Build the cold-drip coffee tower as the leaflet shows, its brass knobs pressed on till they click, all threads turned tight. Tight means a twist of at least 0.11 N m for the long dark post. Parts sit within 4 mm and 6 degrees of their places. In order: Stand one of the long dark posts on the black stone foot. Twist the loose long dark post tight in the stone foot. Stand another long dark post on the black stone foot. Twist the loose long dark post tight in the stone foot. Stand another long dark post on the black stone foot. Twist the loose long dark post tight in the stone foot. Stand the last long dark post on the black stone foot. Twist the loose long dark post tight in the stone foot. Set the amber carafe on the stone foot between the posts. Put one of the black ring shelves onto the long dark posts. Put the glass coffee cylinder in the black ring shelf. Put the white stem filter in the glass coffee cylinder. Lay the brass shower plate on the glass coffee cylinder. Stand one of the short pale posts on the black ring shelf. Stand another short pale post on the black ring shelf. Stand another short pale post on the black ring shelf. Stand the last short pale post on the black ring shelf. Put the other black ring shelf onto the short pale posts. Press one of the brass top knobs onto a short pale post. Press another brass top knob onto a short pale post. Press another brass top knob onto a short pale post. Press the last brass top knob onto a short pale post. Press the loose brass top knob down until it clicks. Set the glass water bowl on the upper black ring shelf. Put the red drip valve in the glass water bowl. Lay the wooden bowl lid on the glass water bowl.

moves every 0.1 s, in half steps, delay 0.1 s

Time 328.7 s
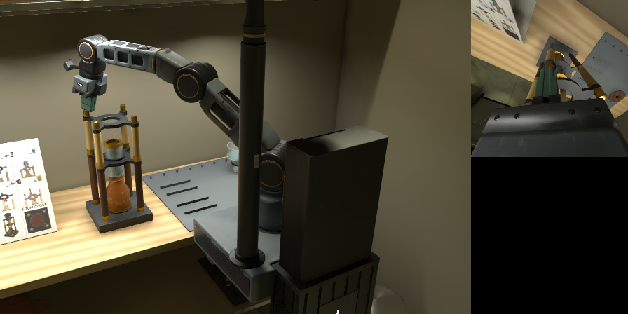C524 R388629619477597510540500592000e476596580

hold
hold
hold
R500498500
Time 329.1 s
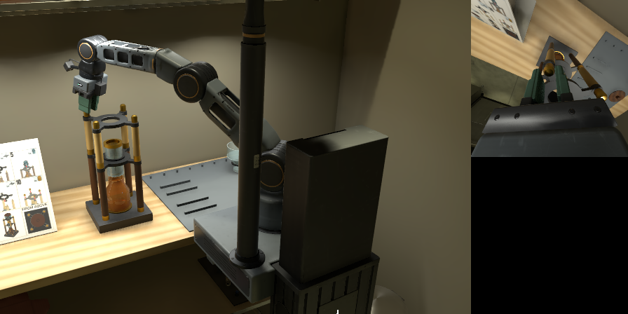C524 R388630619478597510540500592031e476596580

R498500502
R487508506499500496500
R478518511497500493500
R483526507497502495500
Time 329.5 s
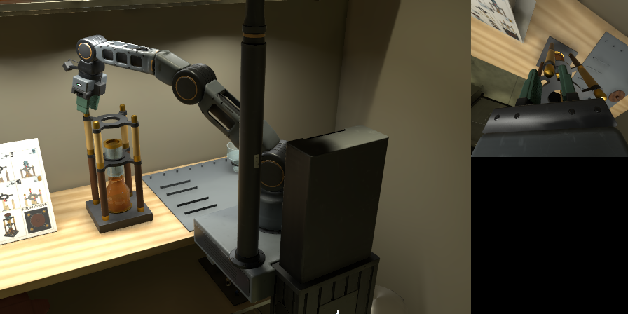C524 R387630619479597509540500592032e473599581

R493524503498502498468
hold
R500504500
hold
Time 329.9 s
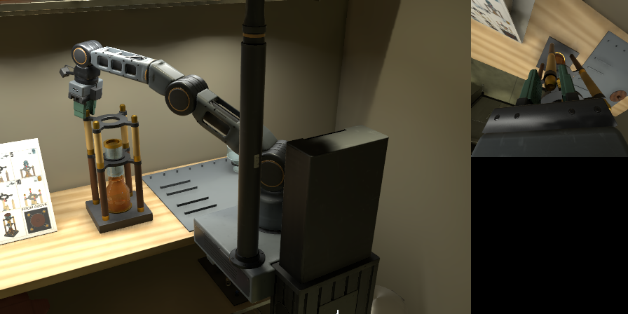C524 R385634620481598508541500591028e469606583

hold
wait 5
R500500500
hold
R500498500
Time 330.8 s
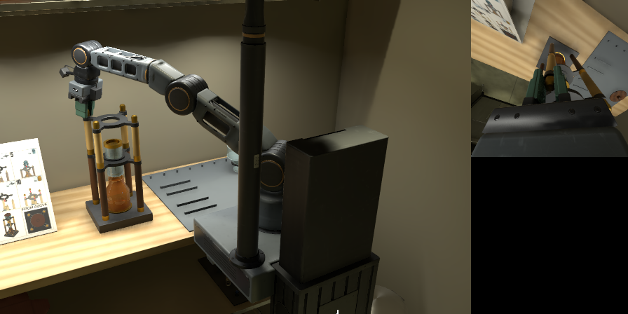C524 R385634620481598508541500591017e469605583

hold
R500498500
hold
R500498500
R500496500
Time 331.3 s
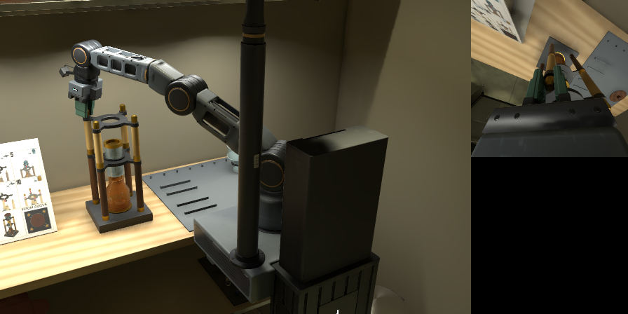C524 R385634620481598508541500591017e469606583

hold
hold
hold
R500484502
R500470502
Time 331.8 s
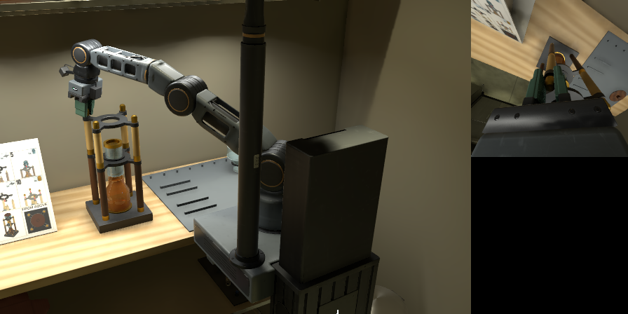C524 R385633620481598508541500591017e468608583

R502478500e478550511
Re489524504
hold
R500500500
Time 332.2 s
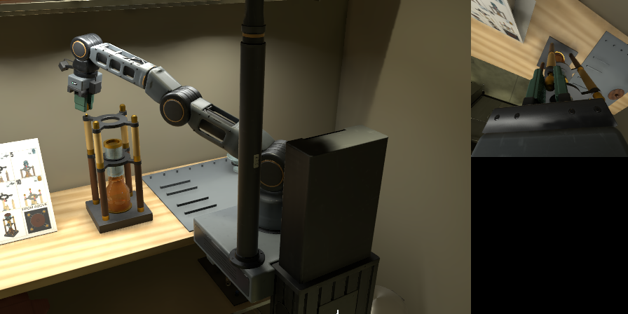C524 R385629620481598508541500591017e465614585

hold
R500502500e507482497
R500508500
R502510498
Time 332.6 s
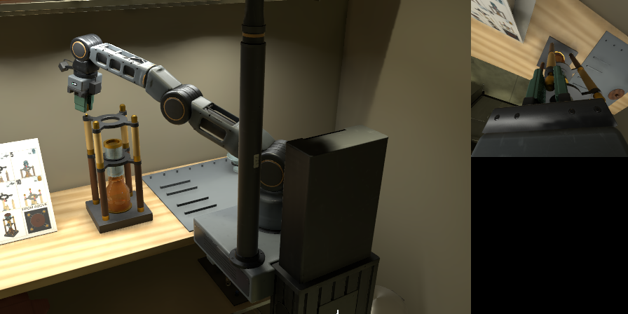C524 R385630620481598508541500591017e467611584

R502510498
R500510498
R500510500
R500510500
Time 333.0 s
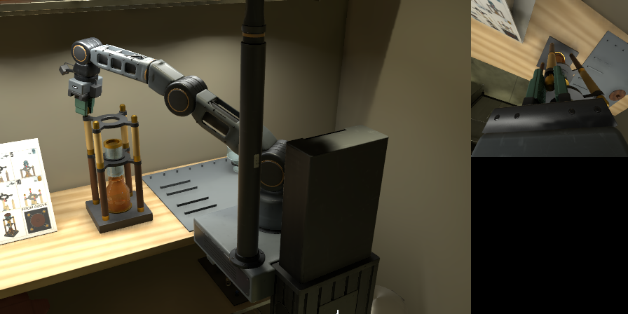C524 R385632620481598508541500591017e469606583

R502510500
R502512500
R500510500
R500514500
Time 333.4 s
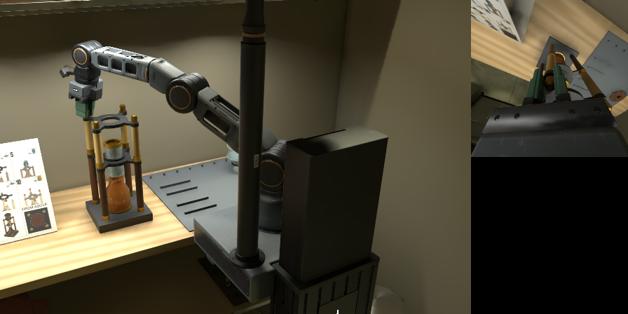C524 R385634620481598508541500591017e470604583

R500518500
R500524500
R498528500
R498534500
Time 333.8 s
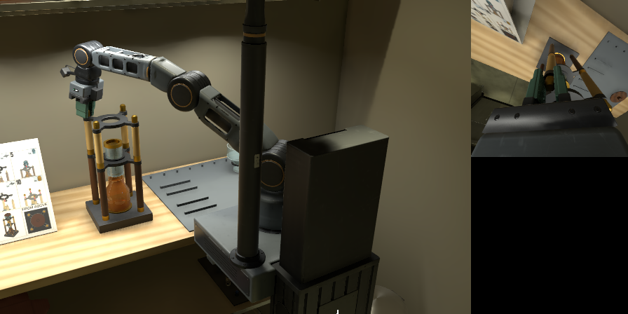C524 R385634620480598509541500591017e471603582

R498538502
R498544502
R498548502
R496502501500500500500
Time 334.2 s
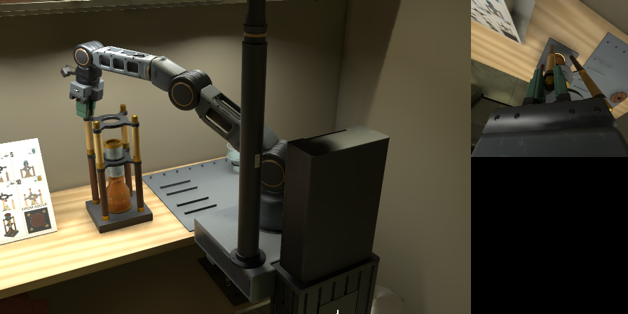C524 R385634620479597509541500591017e471601582

R496502501498500498500
hold
hold
hold
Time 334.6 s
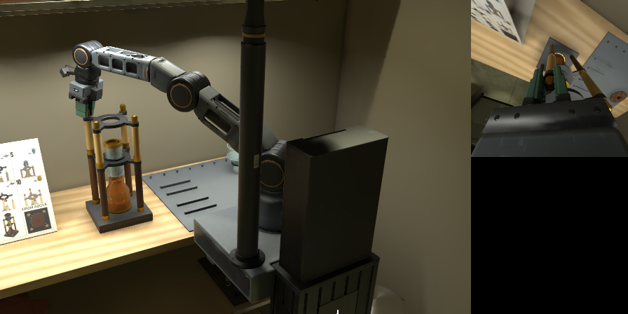C524 R385634620480598509541500591017e471603582

hold
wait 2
R500502500498500498500
hold
R500500500
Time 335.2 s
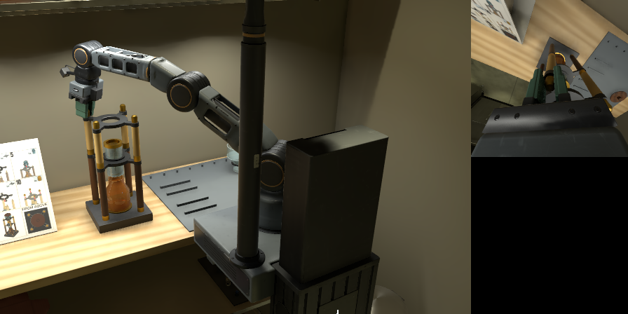C524 R385634620481598508541500591017e470604582

R500498500
hold
R500496500
hold
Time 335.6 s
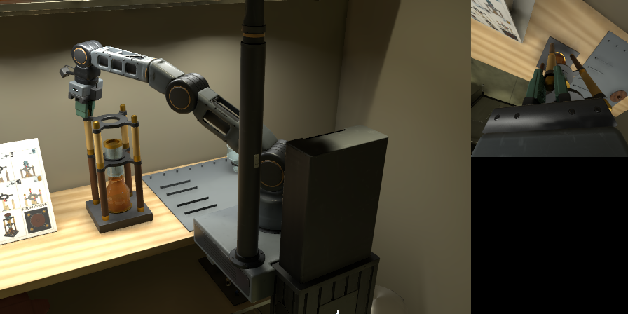C524 R385634620481598508541500591017e470604583

R500496500
hold
hold
R500496500
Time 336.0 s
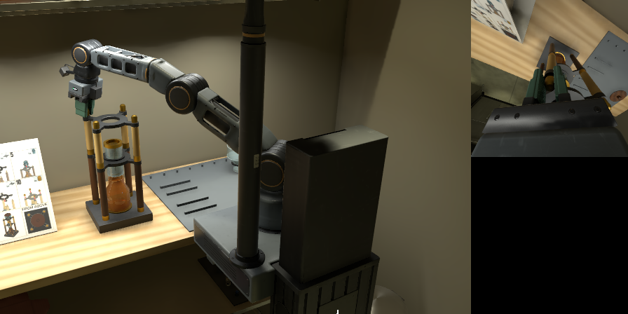C524 R385633620481598508541500591017e470605583

R500482500
R500472500
R500482500
hold
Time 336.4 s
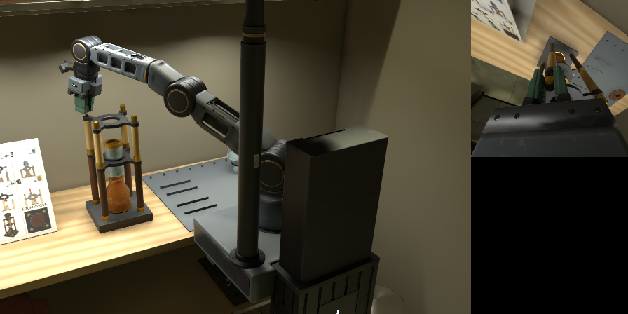C524 R385630620481598508541500591017e468608583

R502498500
hold
hold
R500502502
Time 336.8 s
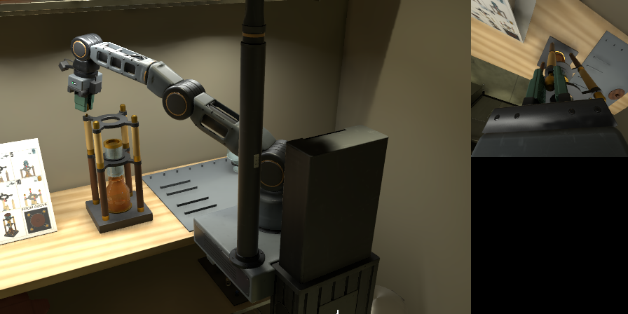C524 R385629620481598508541500591017e467609584

R500504500500498500500
R502508500500496498500
R502510500
R500512500
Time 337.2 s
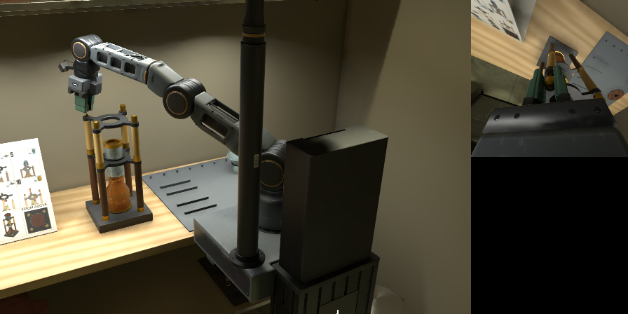C524 R385631620482598508539500592017e468608583

R500510500
R502510500
R502510500
R500510500
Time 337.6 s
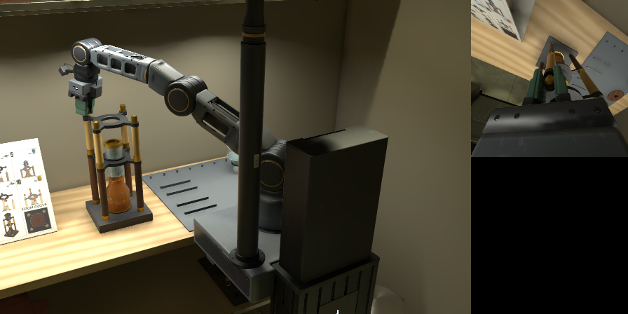C524 R385633620482598508539500592017e469606583

R500512500
R500512500
R502512500
R500500500500500500500
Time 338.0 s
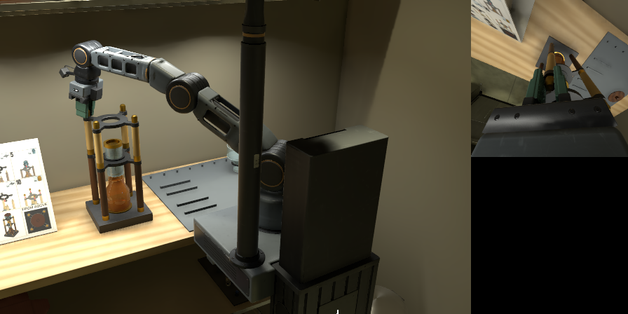C524 R385634620481598508539500592017e470604583

hold
hold
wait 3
R500500500500500500511
hold
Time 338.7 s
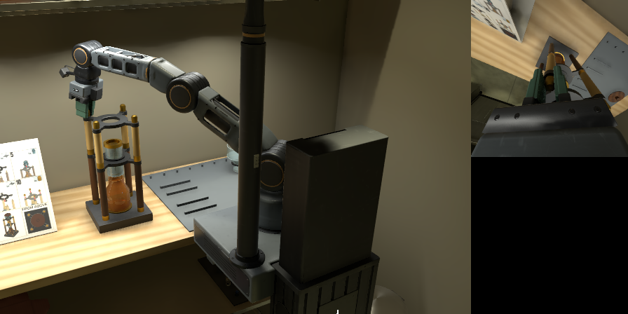C524 R385634620481598508539500592017e470604582

hold
hold
hold
R506490499500500502500
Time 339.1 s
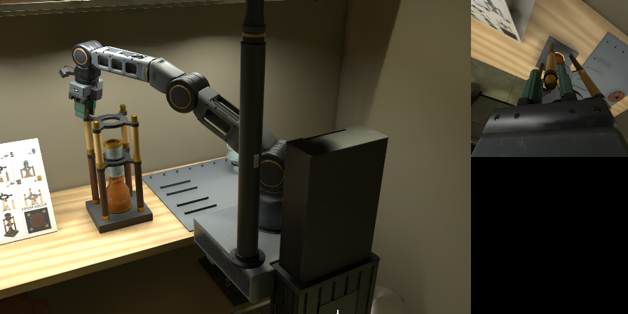C524 R385634620481598508539500592028e470604582

R515476494503500507500
R519470493505500507500
R517474493503500507472
R507486497
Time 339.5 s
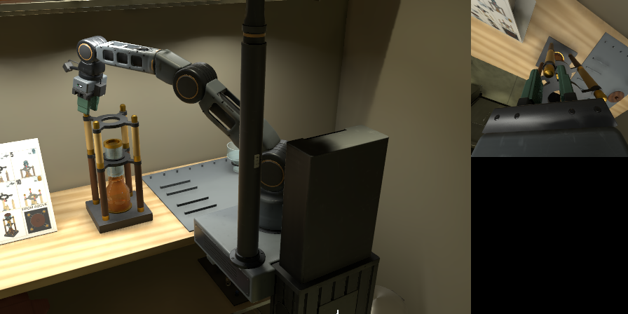C524 R389629618477597510539500592028e477594580

hold
hold
R500500500
hold
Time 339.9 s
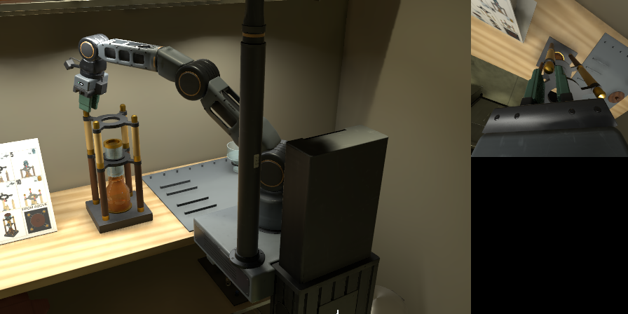C524 R389628618476597510539500592017e477594580

hold
hold
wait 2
R500502500
R500506500
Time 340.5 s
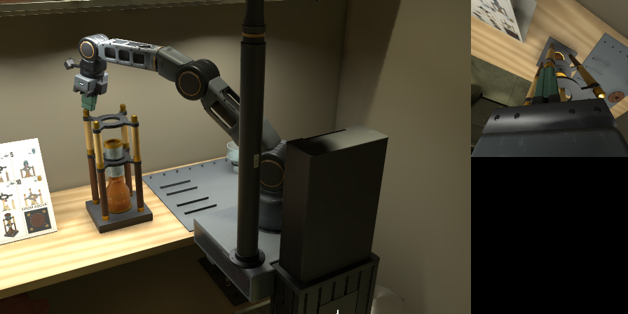C524 R389628618476597510539500592000e477594580

R500508500
R500510500
R500510500
R500514500500500500500
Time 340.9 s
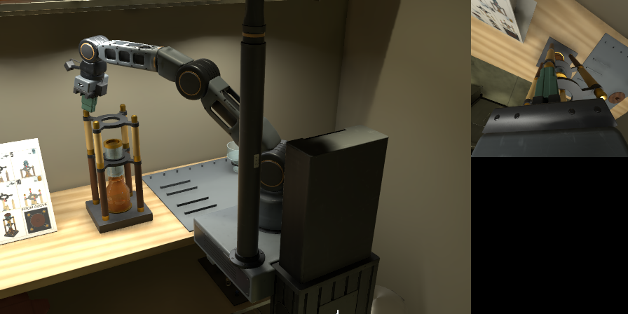C524 R389629618476597510539500592000e477593579

R500518502
R500522502
R498526502
R498530502
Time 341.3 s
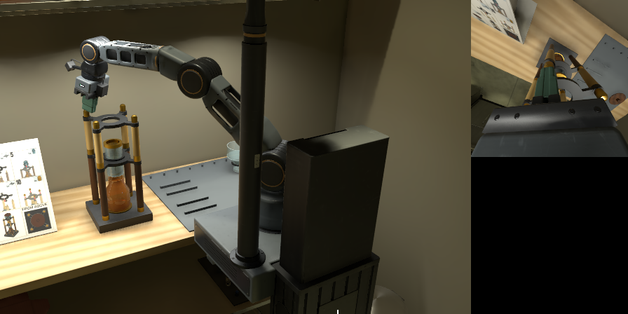C524 R389630618474596511539500592000e478592579

R498534502
R500538502
R498542502
R498546502
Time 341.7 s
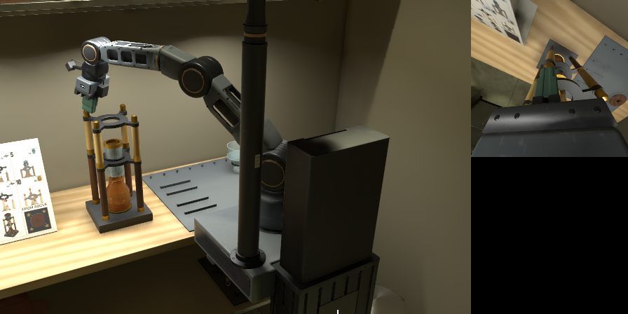C524 R389630618473596512539500592000e479591579

R498552502
R498556502
R495504503500500498500
R493504503498500498500
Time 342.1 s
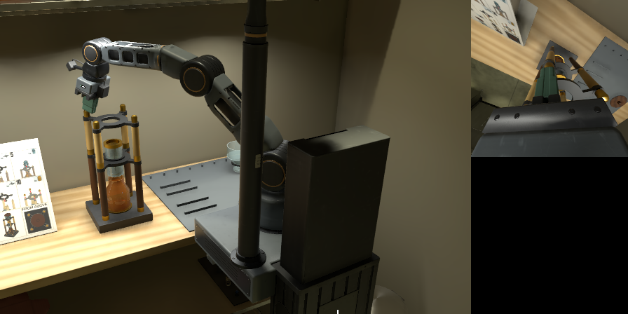C524 R389630618472595512539500592000e480591578

hold
hold
hold
hold
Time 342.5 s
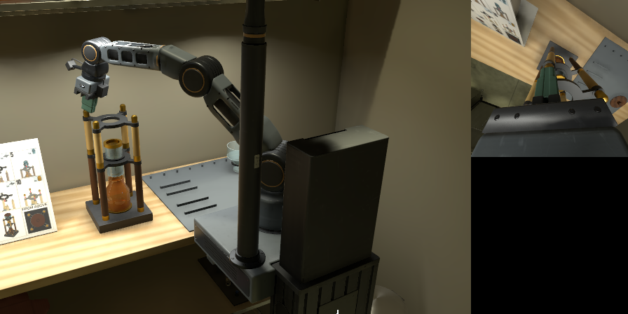C524 R388630619472595512539500592000e479591579

hold
R509488508500502500500
R520468515500504500500
R540452529500508500500
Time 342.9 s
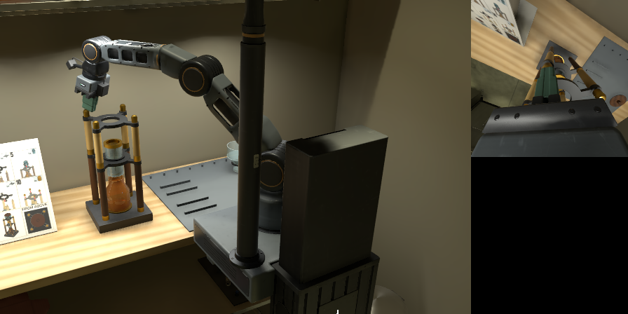C524 R390626620472595513541500591000e481590579

R560454542500514500528
R576472557500518500500
R587496565500518500500
R590522567502520500500
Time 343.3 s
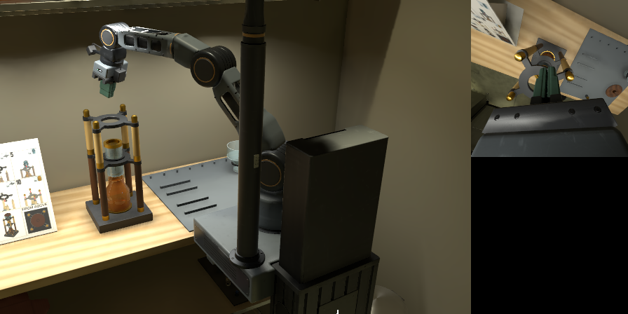C524 R403620630473595515550500587006e488585580

R590542567502520500500
R589554565500520500500
R587562563500520502500
R585566562502518500500
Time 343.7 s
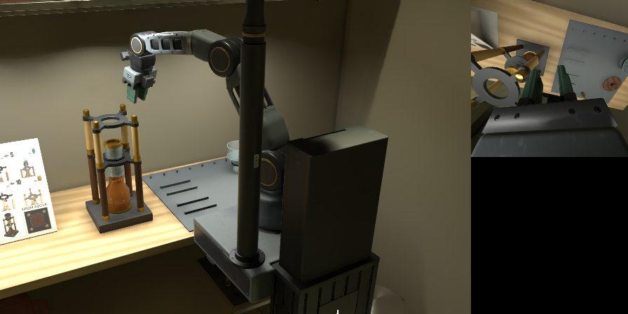C524 R426632647475595520564501577028e501577582

R585566560502518500500
R583566562502520500500
R585566562500520500500
R583568562500518500500
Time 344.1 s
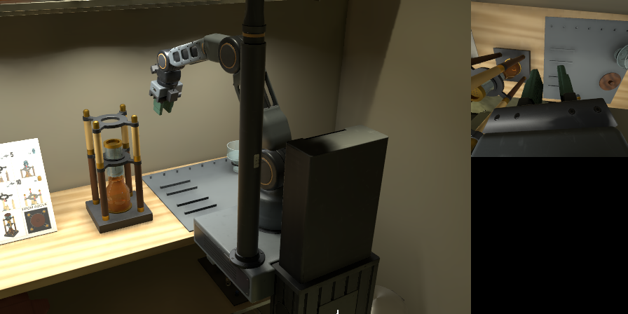C524 R444647661478595524575500566028e507577586

R583566562502518500500
R583566560502520500500
R585566560502520500500
R585566562500518500500
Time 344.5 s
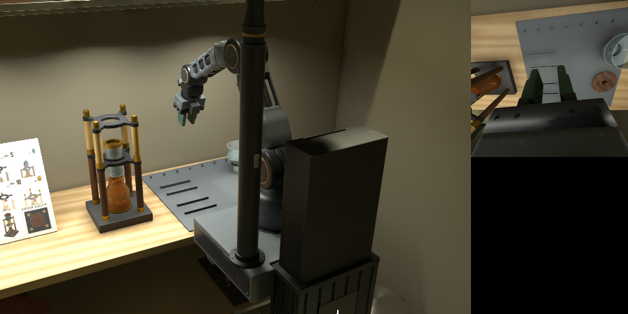C524 R463662676481594528584500555028e510580594

R583566562500518500500
R583566562502518500500
R583566562502520500500
R581564560502520500500
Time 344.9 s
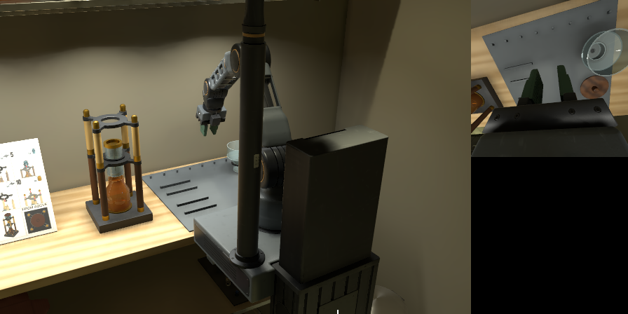C524 R482677690485594531591501542028e514587606

R576560557502518498500
R560546544502512498500
R542532531500508500500
R520514515
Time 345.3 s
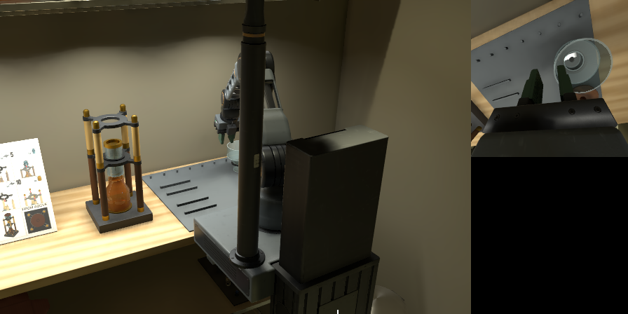C524 R495688700488594532595500533028e518595614

R505504505502502500500
hold
hold
R496522499
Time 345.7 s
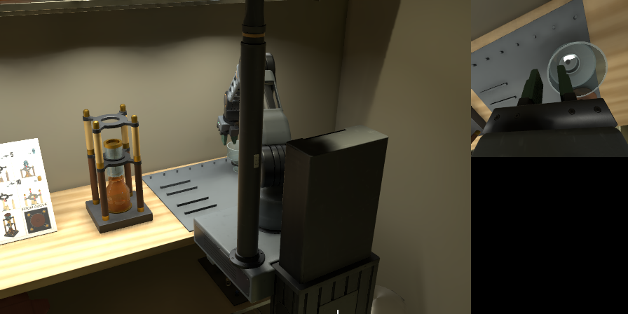C524 R496688701489594533595500532028e518596615

R494544499
R494546501
R498534502500500500472
R500516500
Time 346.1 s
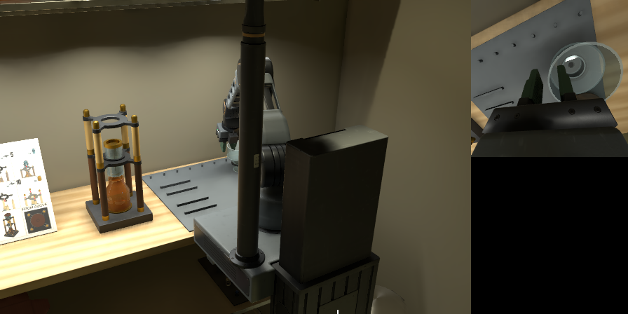C524 R495697701489594533595500532028e517600618

hold
R500500498
hold
hold
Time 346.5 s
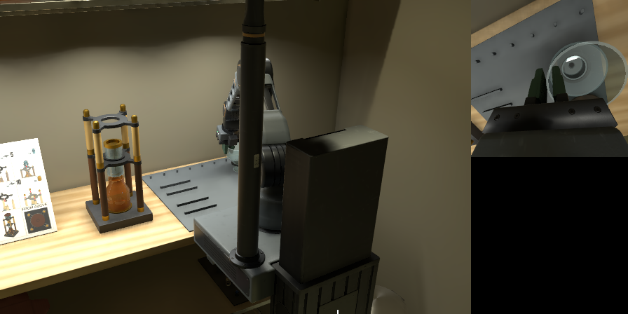C524 R495698701489594533595500532009e517600618

hold
hold
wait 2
R500474500
R500450500
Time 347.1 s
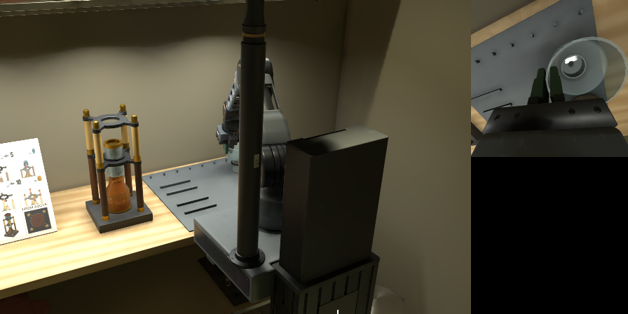C524 R495697700489594533595500532007e517599617

R500442500
R498448498
R492456489500496500500
R484458475500492500500
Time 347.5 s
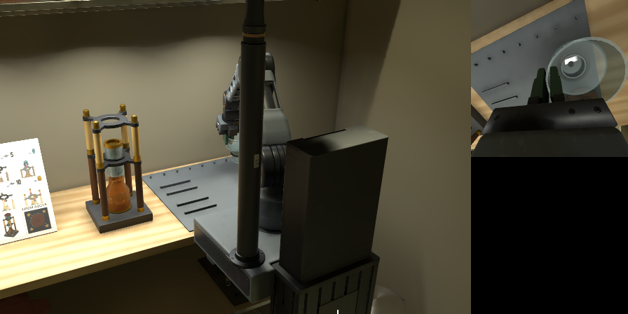C524 R495685700488594533595501532007e518593613

R471444457500488498500
R461428439500484498500
R455420430500480500500
R453416428500480500500
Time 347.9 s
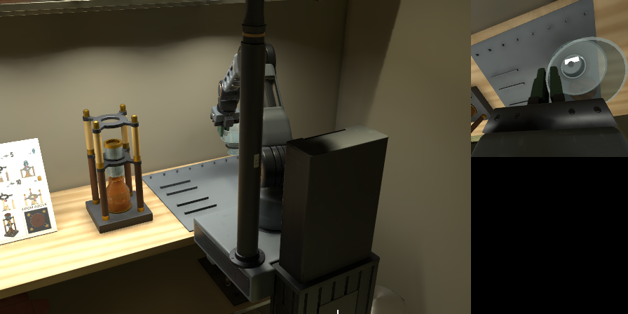C524 R488672689485594532591500542007e517582600

R453416429500480500500
R451416427500480500500
R451416427500480500500
R451414427498480500500
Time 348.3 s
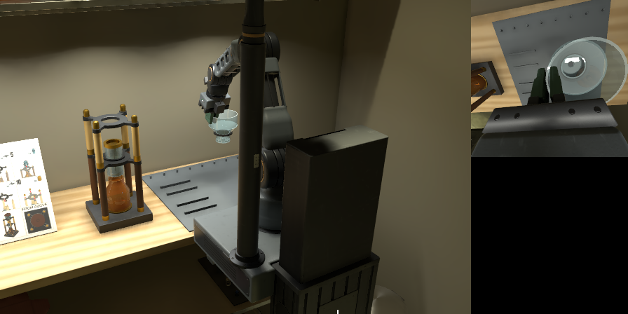C524 R479656675481593530584500554007e518575588

R451414427498480500500
R451416427500480500500
R453416426500480500500
R451416427500480500500
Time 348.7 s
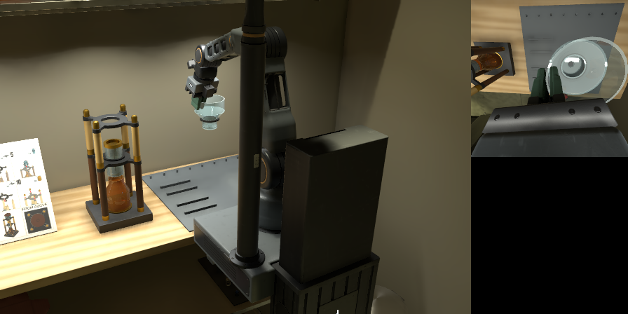C524 R467635656476594526574500567007e522569571

R451416427500480500500
R451416427500480500500
R445418426500480500500
R437426427500480500500
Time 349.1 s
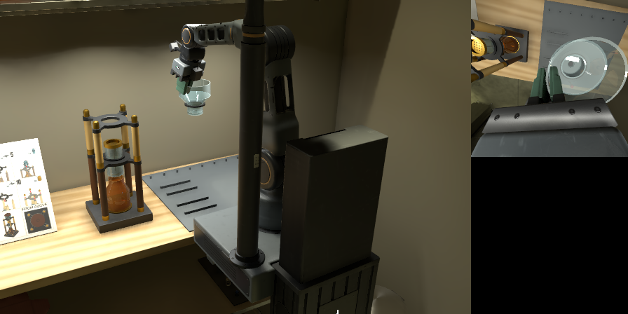C524 R456616639473594522563500577007e524567563

R425442427500478500500
R415456427500476502500
R404474430500478502500
R397492435500478500500
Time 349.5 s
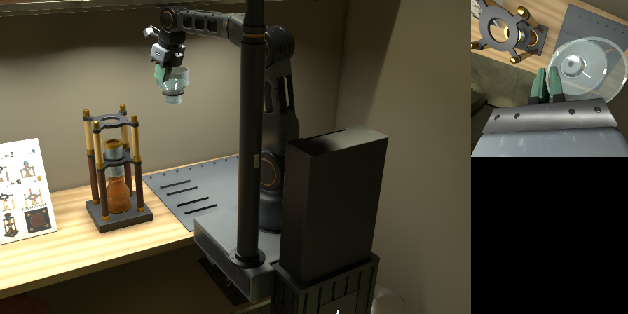C524 R440605623469594517549500587007e520568563

R392508440500478500500
R391520446500480500500
R393526450500480500500
R400526453500482502500
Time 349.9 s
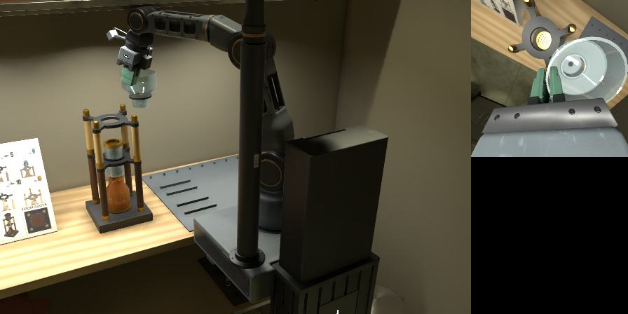C524 R417607609468594512535500594007e506572567

R421520463500486502500
R447514475500490502500
R473508490
hold
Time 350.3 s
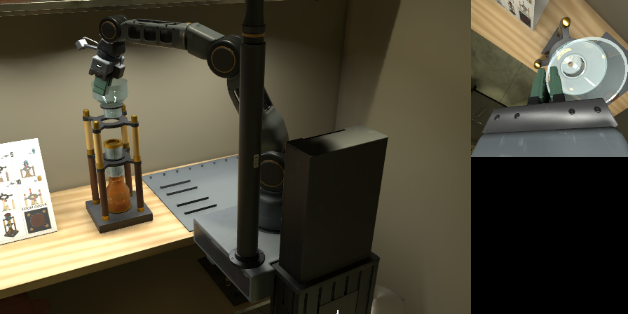C524 R402611602466594509526500597007e497575568

hold
R500498500
hold
R502504502502500500500
R504508503504500501500
